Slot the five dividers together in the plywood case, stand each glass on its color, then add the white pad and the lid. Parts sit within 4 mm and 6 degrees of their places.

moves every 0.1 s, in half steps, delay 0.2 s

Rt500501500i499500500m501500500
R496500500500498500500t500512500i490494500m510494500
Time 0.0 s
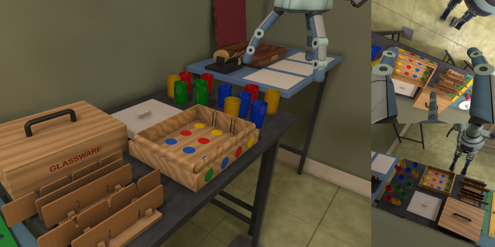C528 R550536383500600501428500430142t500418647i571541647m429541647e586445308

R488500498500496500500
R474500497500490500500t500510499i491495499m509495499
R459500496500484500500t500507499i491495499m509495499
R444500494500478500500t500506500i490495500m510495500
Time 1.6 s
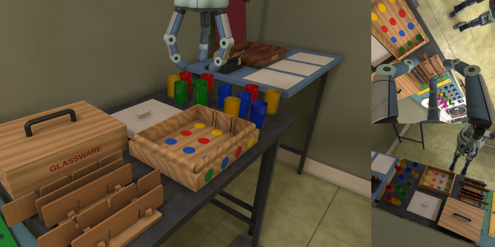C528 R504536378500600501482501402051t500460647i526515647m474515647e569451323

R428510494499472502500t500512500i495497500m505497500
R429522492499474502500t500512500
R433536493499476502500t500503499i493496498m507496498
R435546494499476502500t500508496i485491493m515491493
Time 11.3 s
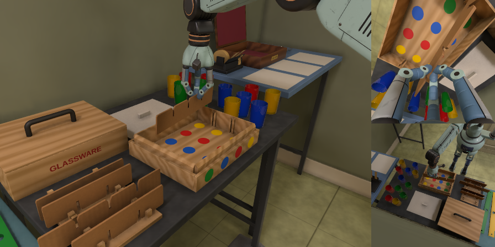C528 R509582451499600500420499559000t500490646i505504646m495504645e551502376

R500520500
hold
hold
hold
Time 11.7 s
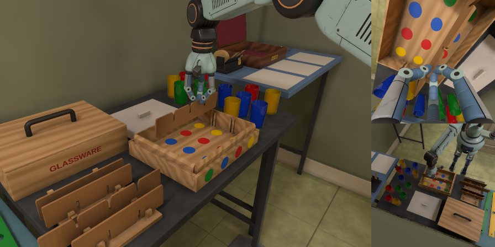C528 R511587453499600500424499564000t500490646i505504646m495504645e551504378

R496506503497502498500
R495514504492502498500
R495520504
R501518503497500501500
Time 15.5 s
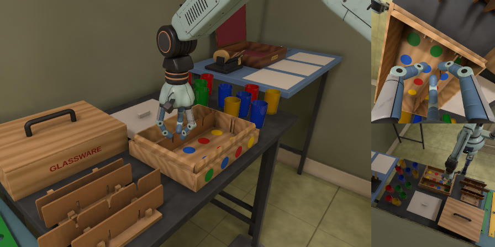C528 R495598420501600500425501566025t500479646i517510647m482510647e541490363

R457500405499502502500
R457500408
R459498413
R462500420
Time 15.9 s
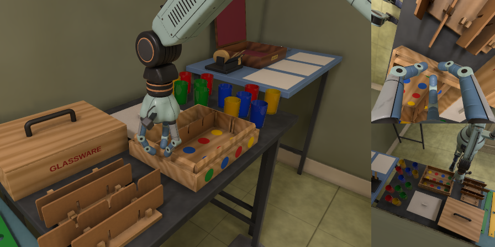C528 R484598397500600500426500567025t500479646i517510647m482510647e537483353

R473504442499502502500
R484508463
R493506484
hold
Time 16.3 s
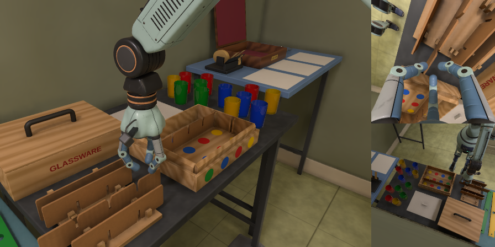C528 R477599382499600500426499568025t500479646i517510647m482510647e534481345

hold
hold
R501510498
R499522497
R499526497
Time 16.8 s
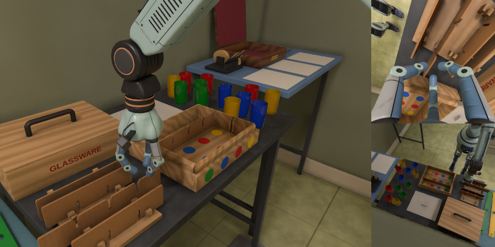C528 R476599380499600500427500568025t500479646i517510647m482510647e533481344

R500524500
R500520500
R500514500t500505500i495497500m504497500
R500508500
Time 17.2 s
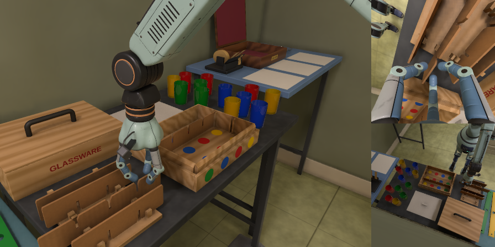C528 R476605380499600500426500568025t500479646i517510647m482510647e531483345

R500504500t500505500i495497500m505497500
R500502500t500505500i495497499m505497499
R500502500t500505500i495497500m505497500
Rt500505500i495497500m505498500
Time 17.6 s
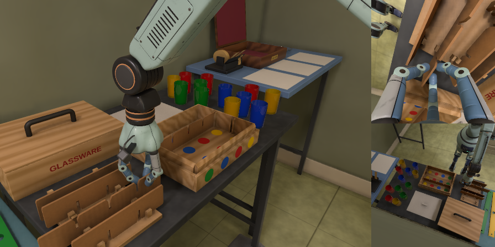C528 R476606380499600500426500568015t500484646i513507647m486508647e531484346

Rt500505500i495497500m504498500
Rt500499500i500500499m505497500
Rm505496500
Rt500503499i497498499m502498499
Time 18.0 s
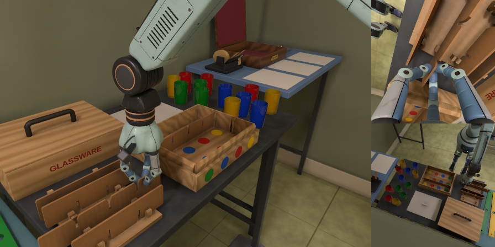C528 R476606380499600500426500568006t500488647i508506648m491506647e530485346

Rt500512495i487492493m510493492
Rt500520490i478487485m519488484
Rt500524485i473483478m526484477
R500498500t500523486i475484479m525484479
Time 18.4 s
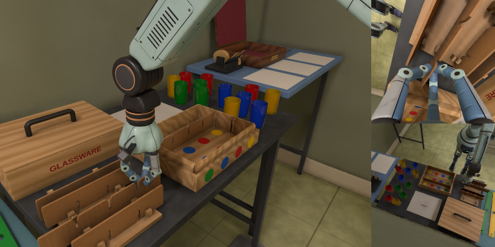C528 R476606380499600500426500568002t500489647i506504646m494504647e530485346

R500486500
R502470501m525485479
R507448508
R514430519
R528426536i475484479
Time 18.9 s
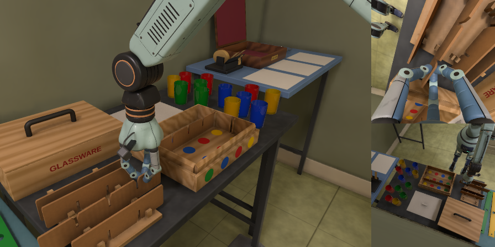C528 R476603380499600500426500568000t500490646i505504646m494504646e532483345

R543430554500498500500
R553444569
R558460576
R563478581500498500500
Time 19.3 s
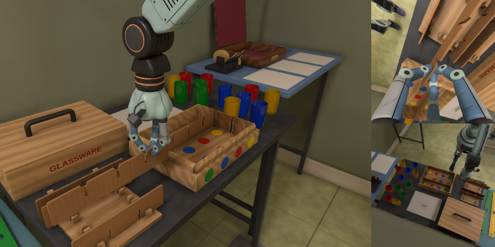C528 R482588387499600500426499567000t500490646i505504646m494504646e540475345

R565494582
R565500584
R566502583500498500500
R566500583
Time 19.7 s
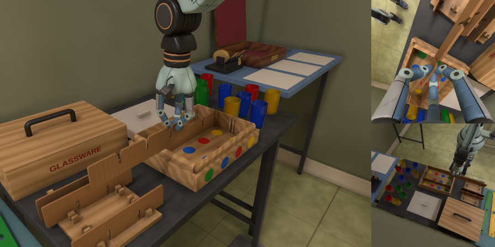C528 R496582405498600500425499566000t500490646i505504646m494504646e547474351

R566500583
R566502583500500500500
R565500584500498500500
R567500585
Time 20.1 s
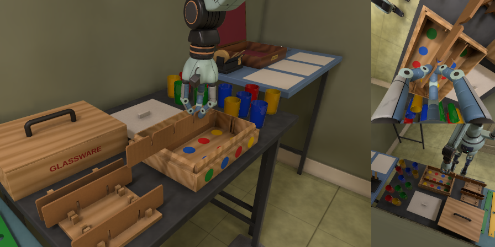C528 R510583423498600499425499566000t500490646i505504646m494504646e553477360

R565500582500498500500
R556502572
R545502559
R530508537
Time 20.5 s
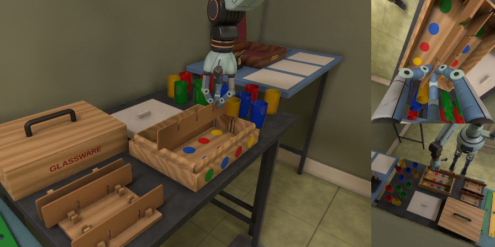C528 R525583441498600499424499565000t500490646i505504646m494504646e559484370

R514516517
R504524505
R502528501
R500518500
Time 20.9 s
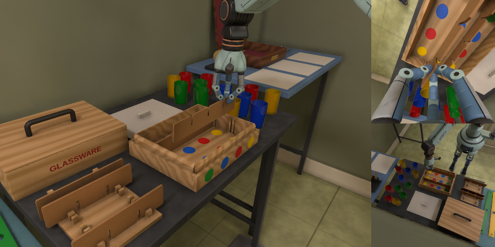C528 R532584450498600499424499564000t500490646i505504646m494504646e562490375

hold
hold
R501508503495500502500
R502516505490498501500
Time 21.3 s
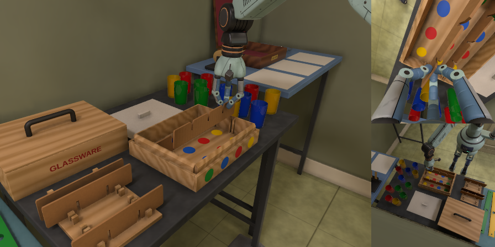C528 R532588450498600499424499564000t500490646i505504646m494504646e561491376

R503520506492498502500
R503518504496500503500
R501514503
R501510503499500502500
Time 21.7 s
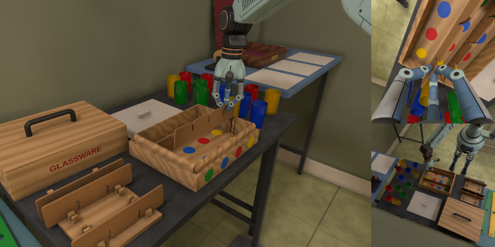C528 R532591451497600494423502564000t500490646i505504646m494504646e561495379

R501510503500500500500
R502510501
R500514500504500497500
R499520497
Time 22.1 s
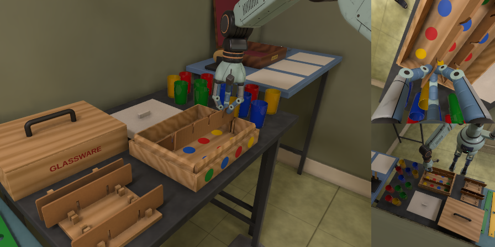C528 R532594451496600493423502564000t500490646i505504646m494504646e562498380

R499530497504500497500
R498536499504500497500
R498540499
R500538500
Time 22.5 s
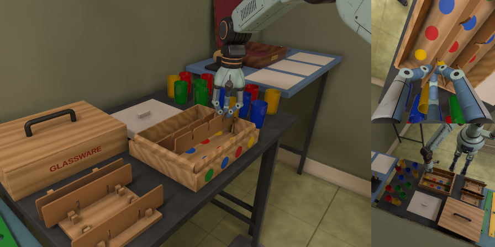C528 R532598451498600496423501564000t500490646i505504646m494504646e561498380

R500530500
R500518500
R501510498
hold
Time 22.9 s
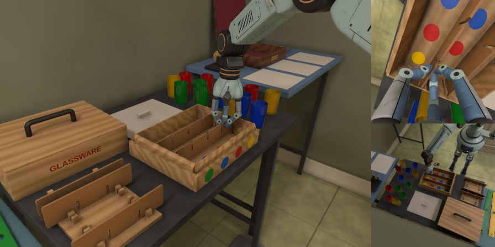C528 R532606451499600496423501564000t500490646i505504646m494504646e560502381

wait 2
R500502500t500511494i486491491m513492491
Rt500499500i499500500m501500500
R500500500t500498500i502501500m498501500
Rt500496500i503502500m497502500
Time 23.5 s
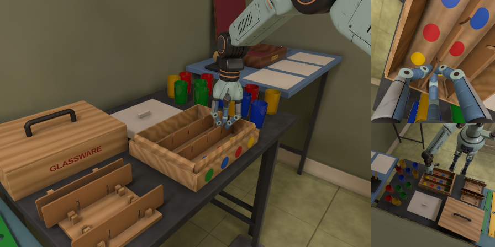C528 R532607451499600497423501564001t500490646i505505646m494505646e560502381

Rt500493500i508504500m492504500
R500498500t500492499i508503500
R500486500t500496500i507503500m494503500
R500472500
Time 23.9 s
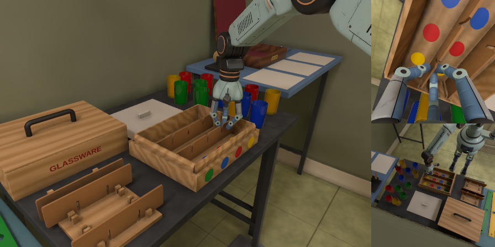C528 R532607451499600496423501564013t500483647i510508646m489508646e560503381

R497464496t500501500m498500500
R490462490t500501500
R471476475
R453490458
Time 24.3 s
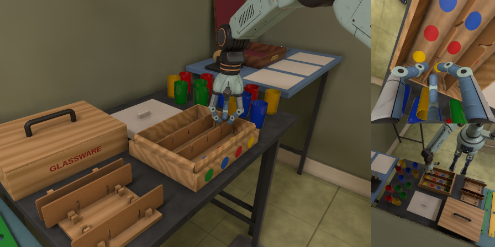C528 R532602451499600496423501564021t500481647i515510646m485510646e560499380

R436498442501502498500
R428498432
R422500427
R421500429500502500500
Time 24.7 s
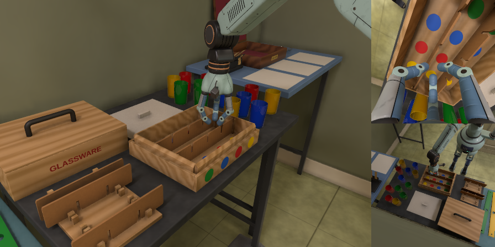C528 R523598442499600497424501565021t500481646i515510646m484509646e556494375

R422500430
R422500430502502501500
R424500430
R422498430500502500500
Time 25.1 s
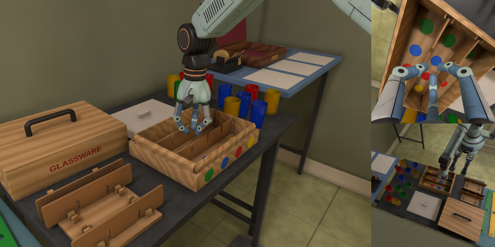C528 R504598425500600498424501566021t500481646i515510646m484509646e547489367

R422500430
R421500429
R422500430502502501500
R423500428
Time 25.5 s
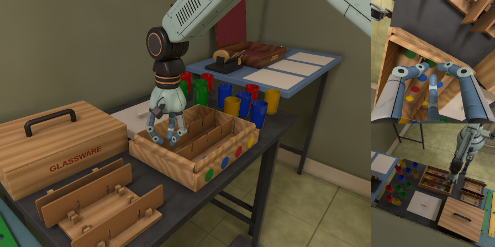C528 R487598409500600498425501567021t500481646i515510646m484509646e539488359

R423500428
R422500430500502500500
R423500432
R424500430
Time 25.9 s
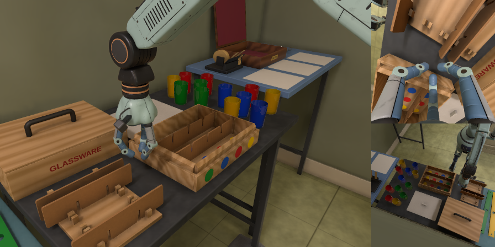C528 R470598393499600500426500567021t500481646i515510646m484509646e531489351

R426500431501502503500
R435500439
R451502457
R471504475500500500500
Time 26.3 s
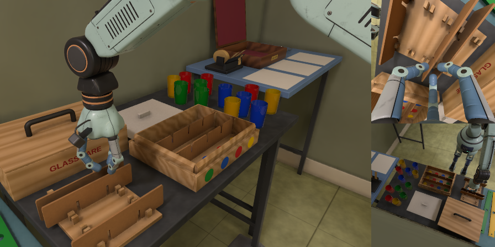C528 R454598379499600500427499569021t500481646i515510646m484509646e523493344

R488502489
R497500498
hold
R500500500
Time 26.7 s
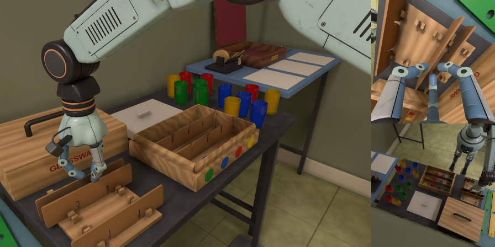C528 R448599374499600500427499569021t500481646i515510646m484509646e519497340

R500502500
R499510497
R499520497
R499524497
R501524498
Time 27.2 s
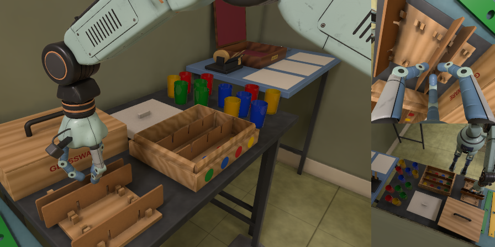C528 R448600373499600500427499569021t500481646i515510646m484509646e519497340

R500518500
R500512500t500505500i497497500m504498500
R500508500
Rt500505500i497497500m504498500
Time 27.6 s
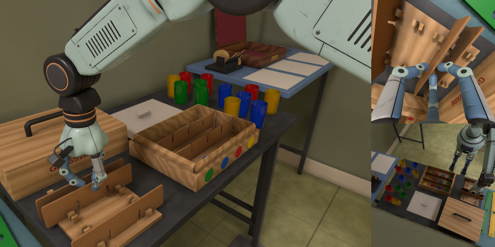C528 R448604373499600500427499569020t500482646i515510646m484509646e518499341

R500502500t500505500i496498500m504498500
Rt500505500i496498500m504498500
Rt500505500i496498500m504497500
Rt500499500i501500500m505497500
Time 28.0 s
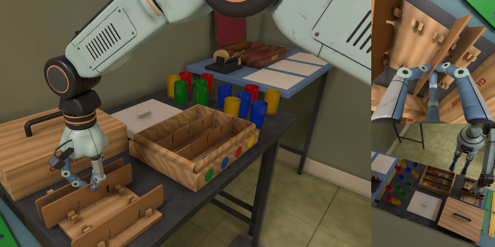C528 R448605373499600500427499569010t500488647i512507646m489507647e517500341

Rm505496499
R500502500m506496499
Rt500511495i489494494m509494493
Rt500520490i479488487m517489487
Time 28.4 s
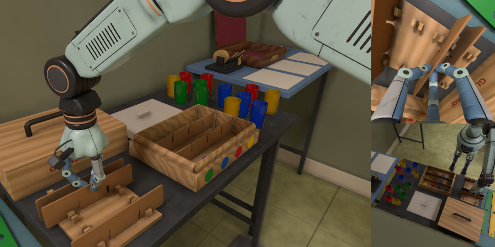C528 R448605373499600500427499569008t500487647i511507647m492506648e517500341

Rt500525485i474484480m523485479
Ri478485482m523484480
R500498500i477485481m522483480
R500484500t500522486i477485482m522483481
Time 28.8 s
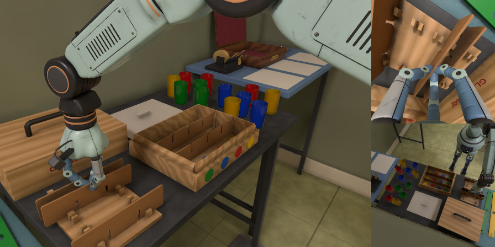C528 R448606373499600500427499569000t500491646i506505645m495505646e517500341

R500468500
R506446506500504500500
R513430514500510500500
R527426529500520500500
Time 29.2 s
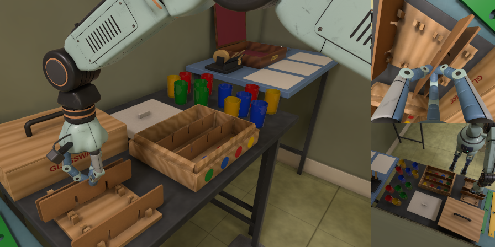C528 R448601373499600500427499569000t500491646i506505645m495505646e518498341

R541436541498528499500
R551458551498534499500
R554482555498536499500
R554494555501538498500m521483481
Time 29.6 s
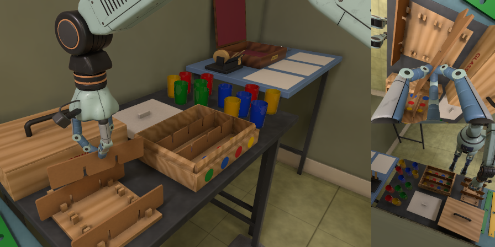C528 R455586380499600500440499580000t500491646i506505645m495505646e524489342

R554500555501538498500
R552500554500536500500
R554500555500536500500
R555500558501538498500
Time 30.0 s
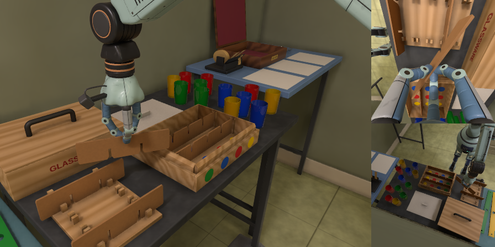C528 R465585391499600500462500592000t500491646i506505645m495505646e531485347

R554500555501538498500
R554500555501538498500
R554500555500538500500t501522486m520482481
R554500555500536500500
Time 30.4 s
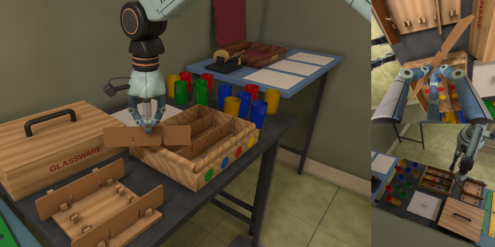C528 R478585404500600500492500600000t500491646i506505645m495505646e536484352

R554500555500536500500
R556500556501538498500
R556500556501538498500
R554500555500536500500
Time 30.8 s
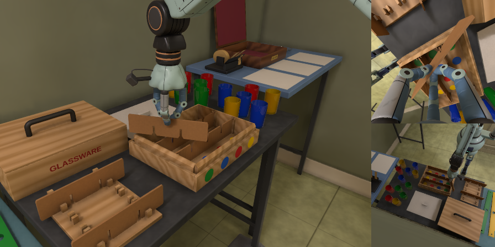C528 R490585417499600500520500598000t500491646i506505645m495504646e542484358

R554502555500536500500
R554502555501538498500
R551500553501536498500
R542498544500530500500
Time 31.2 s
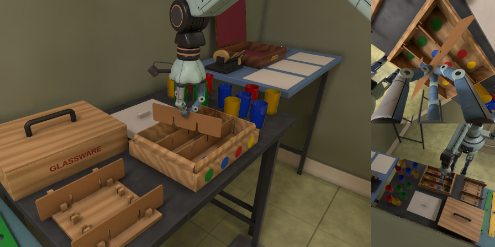C528 R501585427499600500543500590000t500491646i506505645m495504646e547485363

R532502534500522500500t501523486m520481482
R519510520502512501500
R506516506
R502510501501502498500
